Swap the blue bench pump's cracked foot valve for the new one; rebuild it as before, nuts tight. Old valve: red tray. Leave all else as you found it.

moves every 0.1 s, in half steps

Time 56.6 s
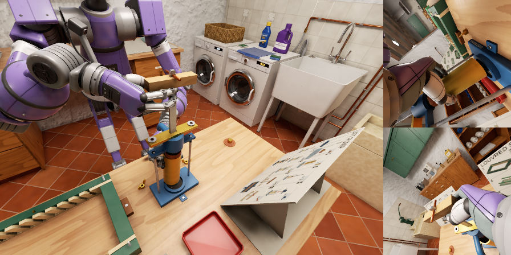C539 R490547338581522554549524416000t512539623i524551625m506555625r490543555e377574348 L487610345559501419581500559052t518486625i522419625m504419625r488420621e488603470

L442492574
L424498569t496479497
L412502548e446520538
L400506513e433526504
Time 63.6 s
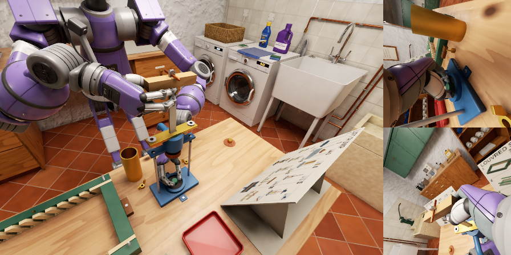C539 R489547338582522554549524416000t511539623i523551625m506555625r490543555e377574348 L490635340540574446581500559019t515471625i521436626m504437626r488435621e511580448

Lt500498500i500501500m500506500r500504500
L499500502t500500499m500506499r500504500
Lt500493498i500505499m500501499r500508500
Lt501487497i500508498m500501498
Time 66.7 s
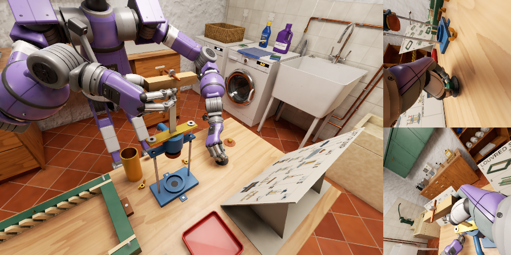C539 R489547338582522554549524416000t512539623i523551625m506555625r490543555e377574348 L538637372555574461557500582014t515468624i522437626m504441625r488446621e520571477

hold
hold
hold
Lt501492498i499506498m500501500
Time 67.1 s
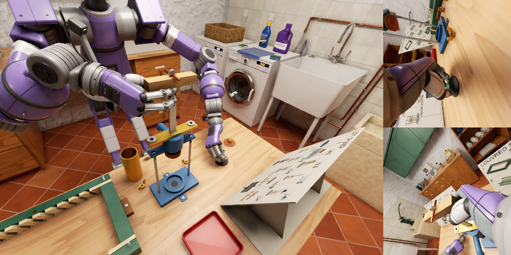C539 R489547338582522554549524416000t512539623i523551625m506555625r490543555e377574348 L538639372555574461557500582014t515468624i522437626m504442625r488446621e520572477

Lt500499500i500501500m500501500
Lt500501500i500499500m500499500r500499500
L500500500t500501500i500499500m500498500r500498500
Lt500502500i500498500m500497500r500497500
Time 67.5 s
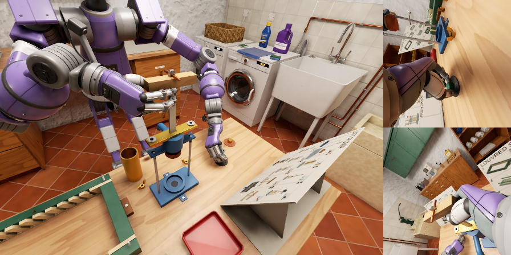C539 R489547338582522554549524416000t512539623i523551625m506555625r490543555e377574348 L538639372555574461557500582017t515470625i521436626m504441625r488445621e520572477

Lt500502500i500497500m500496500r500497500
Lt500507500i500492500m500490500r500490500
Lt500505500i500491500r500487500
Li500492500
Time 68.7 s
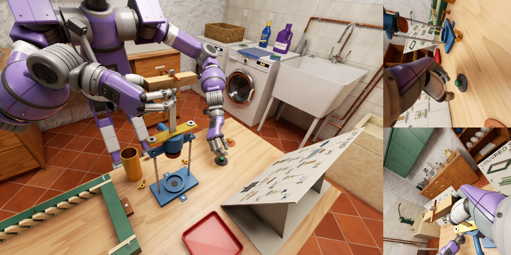C539 R489547338582522554549524416000t512539623i523551625m506555625r490543555e377574348 L539630376556574463556500583032t515477625i521429625m504430625r488429621e522568481

L539482569502488501500
L551494583500486500500
L553500591500486500500
L554498593498486499500
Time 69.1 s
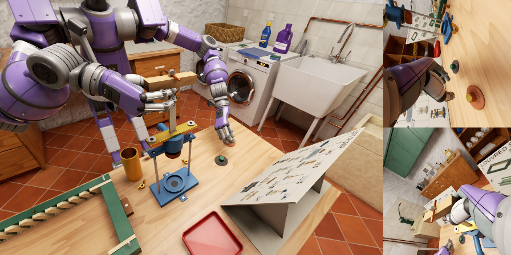C539 R489547338581522554549524416000t511539623i523551625m506555625r490543555e377574348 L550628393559574468548500588032t515477625i521430625m504430625r488429621e522561493

L552500589500486500500
L550500582500486500500
L540500565500488500500
L526500543500492500500
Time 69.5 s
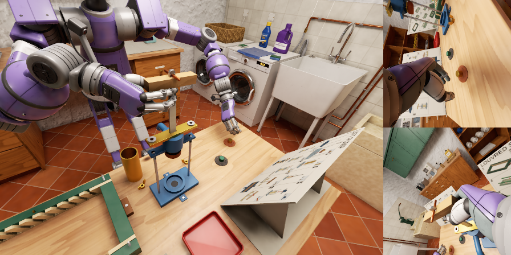C539 R489547338582522554549524416000t512539623i523551625m506555625r490543555e377574348 L559629408561574474540500592032t515477625i521430625m504430625r488429621e521554502

L514500522
hold
hold
L497498500
hold
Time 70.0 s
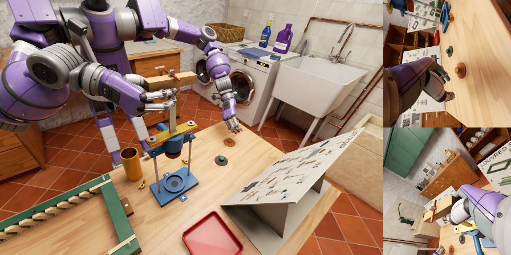C539 R489547338582522554549524416000t512539623i523551625m506555625r490543555e377574348 L560629410562574474539500592032t515477625i521430625m504430625r488429621e521553504

hold
L483502486
L466508471
L458514463
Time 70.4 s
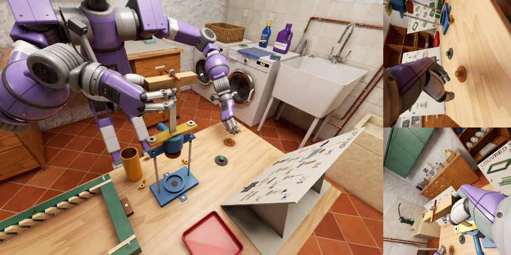C539 R489547338582522554549524416000t512539623i523551625m506555625r490543555e377574348 L557629407561575474539500592032t515477625i521430625m504430625r488429621e520556503

L462516463
L475524473
L489534485
L499538494
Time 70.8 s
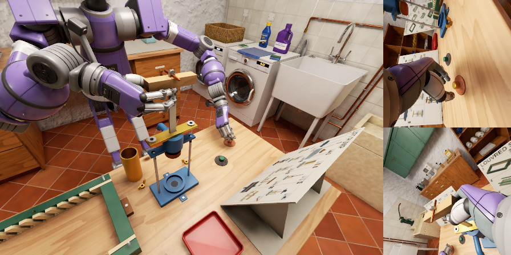C539 R489547338582522554549524416000t512539623i523551625m506555625r490543555e377574348 L551635401561575474539500592032t515477625i521430625m504430625r488429621e518564500

L501532498
L500520500
hold
hold
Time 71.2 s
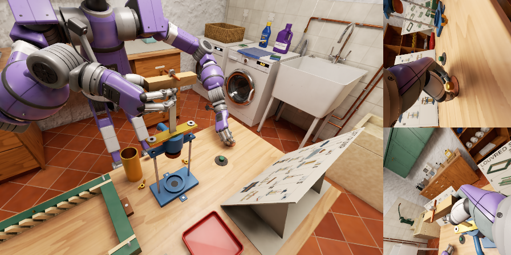C539 R489547338582522554549524416000t512539623i523551625m506555625r490543555e377574348 L552639401562574474539500592032t515477625i521430625m504430625r488429621e518567498

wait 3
Li500499500
hold
hold
Lt500494499i500504500m500504500r500504500
hold
Lt500495500i500505500m500504500r500504500
Lt500497500i500505500m500504500r500504500
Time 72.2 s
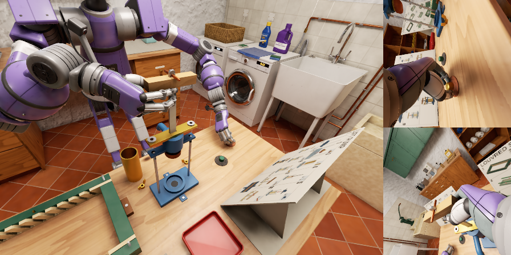C539 R489547338582522554549524416000t512539623i523551625m506555625r490543555e377574348 L552639401562574474539500592023t515471624i520433625m504434625r488433621e517567498

Lt500497500i501505500m500504500r500504500
Lt500496500i501505500m500504500r500504500
Lt500501500i501500500m500504500r500504500
Lm500504501r500504500
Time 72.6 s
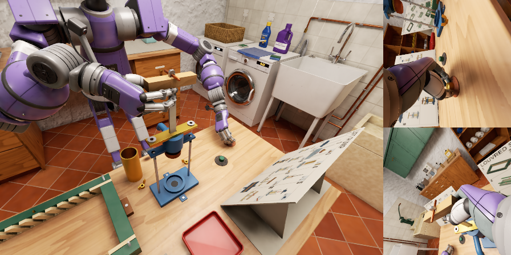C539 R489547338582522554549524416000t511539623i523551625m506555625r490543555e377574348 L552639400562574474539500592018t515470625i521436626m504439625r488438621e518567498

Lm500504501r500504500
Lt500498500i500502500m500500499r500504500
Lt500492499i499505499m500501499
Lt501487497i499508498m500502498
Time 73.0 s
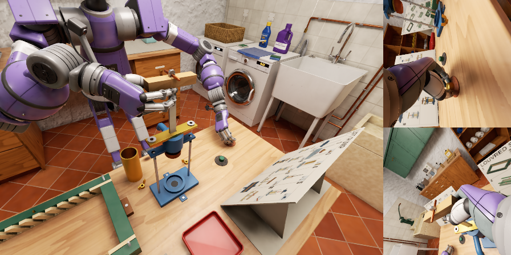C539 R489547338582522554549524416000t512539623i523551625m506555625r490543555e377574348 L552639401562574474539500592016t515469625i521437626m504440625r488443621e517567498

Lt501485495i500509497m500504498
Lt501487496
Lt501486496i500510497m500505499r500502500
Lm500504499
Lr500501500
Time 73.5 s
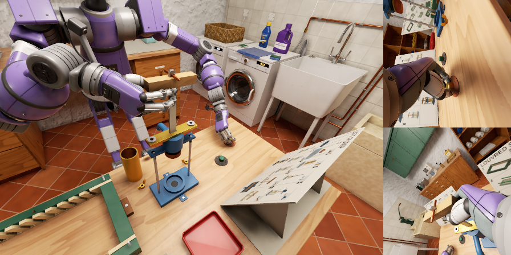C539 R489547338582522554549524416000t511539623i523551625m506555625r490543555e377574348 L552639401562574474539500592014t515468624i521437625m504442625r488445621e517567498

L499492502
L499470502
L493448495t501488496m501502499
L479442485500504500500t501491498i499509498
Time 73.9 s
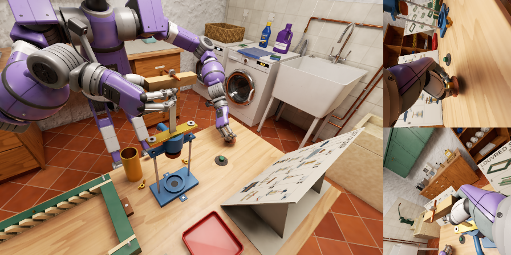C539 R489547338582522554549524416000t511539623i523551625m506555625r490543555e377574348 L551632400562574474539500592014t515468624i522436626m504442625r488445621e518564500

L455454470500510500500t501491497
L432472454500516500500t501489497i499510497
L413490443500520500500t501487496
L406496438500520500500t501486496i499511496
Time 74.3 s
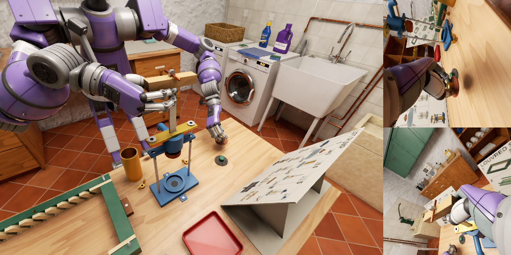C539 R489547338582522554549524416000t512539623i523551625m506555625r490543555e377574348 L536628390558574467549499587014t515468624i522437626m504442625r488445621e519565497

L406496438498520499500
L406496438499522502500e499532453
L411496439499522502500e498528447
L408496440500520500500e495532442
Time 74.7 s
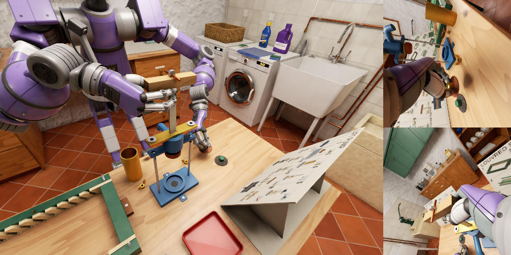C539 R489547338582522554549524416000t511539623i523551625m506555625r490543555e377574348 L517627377552575459562500579014t515468624i522437626m504442625r488445621e519572487

L406496438500520500500
L408498440500520500500
L409494438500522500500
L406496438499522502500
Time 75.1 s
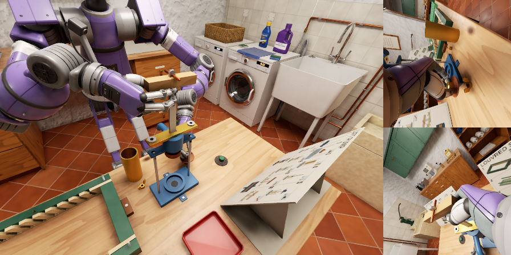C539 R489547338582522554549524416000t512539623i523551625m506555625r490543555e377574348 L498627363546575452573500569014t515468624i522437626m504442625r488445621e516579474

L412496440499520502500
L422498437500520500500
L448500436500516500500
L484508437
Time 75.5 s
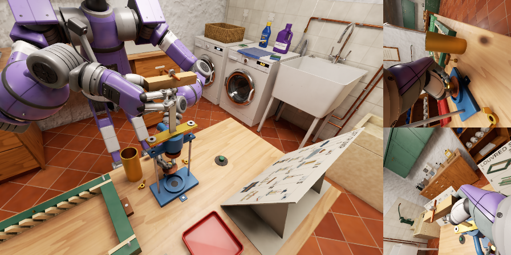C539 R489547338582522554549524416000t512539623i523551625m506555625r490543555e377574348 L485627350539575446581500559014t515468624i522437626m504442625r488445621e512582459

L517512446
L530510450
L527508463
L515504479t503487496m500502500
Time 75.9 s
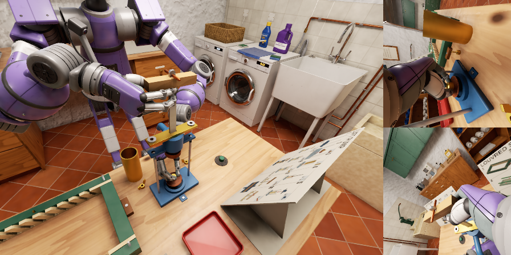C539 R489547338582522554549524416000t512539623i523551625m506555625r490543555e377574348 L490629340539575446581500559014t515468624i522437626m504442625r488445621e511580450

hold
hold
L500498503498500499500
hold
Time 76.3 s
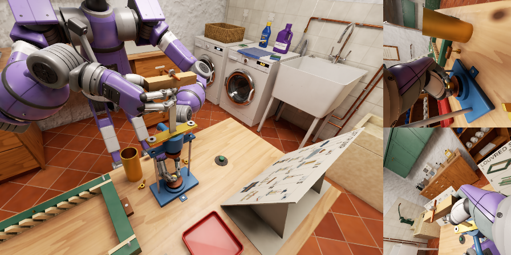C539 R489547338582522554549524416000t512539623i523551625m506555625r490543555e377574348 L490629340540574446581500559014t516468624i522437626m504442625r488445621e511580449

hold
hold
L500500503496500502500
L502500504490500503500
hold
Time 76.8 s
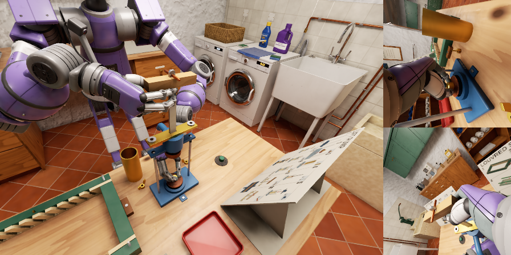C539 R489547338582522554549524416000t512539623i523551625m506555625r490543555e377574348 L491630340539573443581503559014t516468624i522437626m504442625r488445621e511581450

hold
hold
hold
L499498502
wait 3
L497498500
hold
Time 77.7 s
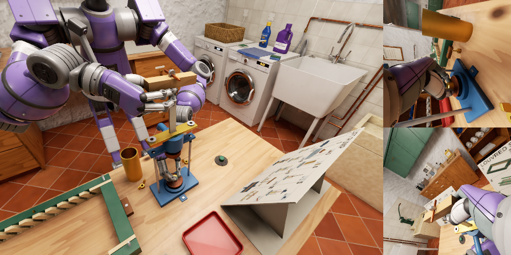C539 R489547338582522554549524416000t512539623i523551625m506555625r490543555e377574348 L490629340539572443581504559014t516468624i522437626m504442625r488445621e511581451

hold
Lt501487496i499512496
hold
hold
L498506499
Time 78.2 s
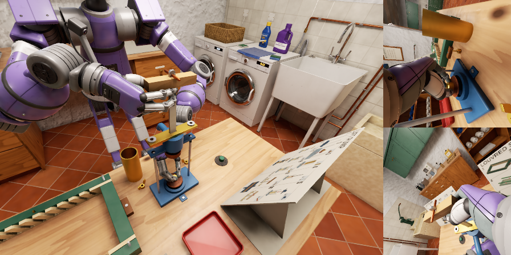C539 R489547338582522554549524416000t512539623i523551625m506555625r490543555e377574348 L490629340539572443581504559014t515468624i522437626m504442625r488445621e511581451

L498512499
L499514502
L499512502
L499512502
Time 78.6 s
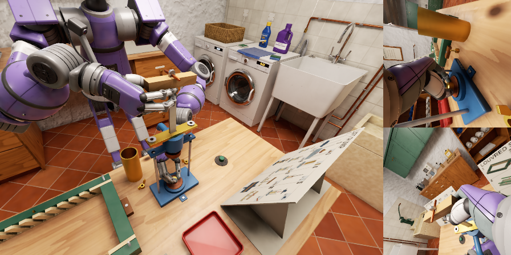C539 R489547338582522554549524416000t512539623i523551625m506555625r490543555e377574348 L490632340538572443581504559014t515468624i522437626m504442625r488445621e510582450

L499512502
hold
L499502502
hold
hold
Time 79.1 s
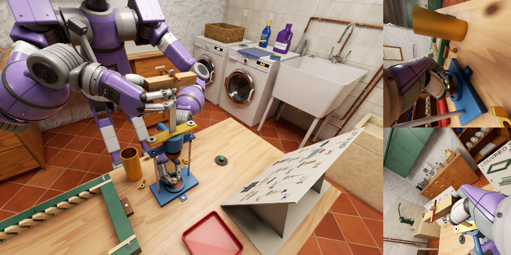C539 R489547338582522554549524416000t512539623i523551625m506555625r490543555e377574348 L490634340539572443581504559014t515468624i522437626m504442625r488445621e510583450

hold
hold
L499498504
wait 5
L500498500
hold
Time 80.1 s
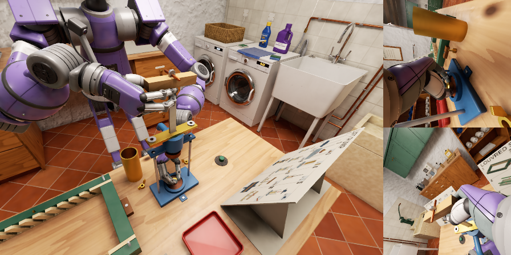C539 R489547338582522554549524416000t512539623i523551625m506555625r490543555e377574348 L490634340539572443581504559014t515468624i522437626m504442625r488445621e510583451

L498498499
hold
hold
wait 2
L499500504502500501500
